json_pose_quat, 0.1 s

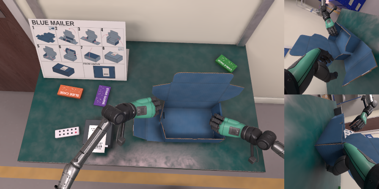R 532 -128 808, 63 11 -77, 0 99 14, 31, tips 15 24 124, 21 70 125, 5 70 125, -13 70 121, -28 72 109. L 553 197 923, 50 -7 -87, -1 100 -8, 42, tips 15 -18 124, 21 -75 125, 4 -75 125, -12 -76 121, -27 -78 109. Base. Camera 210 211 1848, 40 1 -91, 2 -100 0
{"right": {"position": [0.532, -0.128, 0.808], "rotation": [0.331, 0.022, 0.941, 0.068], "gripper": 0.031, "thumb": [0.015, 0.024, 0.124], "index": [0.021, 0.070, 0.125], "middle": [0.005, 0.070, 0.125], "ring": [-0.013, 0.070, 0.121], "little": [-0.028, 0.072, 0.109]}, "left": {"position": [0.553, 0.197, 0.923], "rotation": [0.256, -0.014, 0.966, -0.038], "gripper": 0.042, "thumb": [0.015, -0.018, 0.124], "index": [0.021, -0.075, 0.125], "middle": [0.004, -0.075, 0.125], "ring": [-0.012, -0.076, 0.121], "little": [-0.027, -0.078, 0.109]}, "base": [0.000, 0.000, 0.000]}

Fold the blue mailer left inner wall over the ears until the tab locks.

{"right": {"position": [0.534, -0.132, 0.790], "rotation": [0.345, 0.017, 0.936, 0.065], "gripper": 0.030, "index": [0.021, 0.069, 0.125], "middle": [0.004, 0.070, 0.125]}, "left": {"position": [0.558, 0.256, 0.920], "rotation": [0.203, -0.021, 0.977, -0.053]}}
